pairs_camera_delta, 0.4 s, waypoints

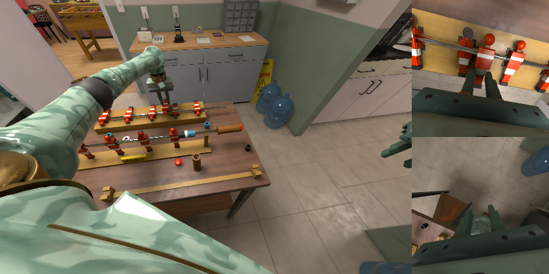R 505 55 359, 13 52 85, 75 51 -42, 35. L -211 -183 713, 0 64 77, -99 11 -10, 22. Base. Head 25 50. Camera 523, 0 -64 -77

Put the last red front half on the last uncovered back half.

L: position x=+30 y=+3 z=+6 grip=-10 | base forward=+0 left=+0 turn_left=+0.0 | head pan=-0.1 tilt=+0.0
